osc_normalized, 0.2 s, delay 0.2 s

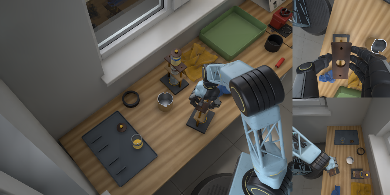R 413 -326 242, 0 0 -100, 99 -11 0, 51, tips 0 -39 176, 30 35 178, 0 35 178, -30 36 178. Camera 340 422 1564, 24 -43 -87, -91 -41 -5

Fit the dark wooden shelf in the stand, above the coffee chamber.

[0.002, -0.001, -0.027, 0.000, 0.000, 0.000, 0.52, 0.000, 0.000, 0.000, 0.000, 0.000, 0.000, 0.000, 0.000, 0.000, 0.000, 0.000, 0.000]
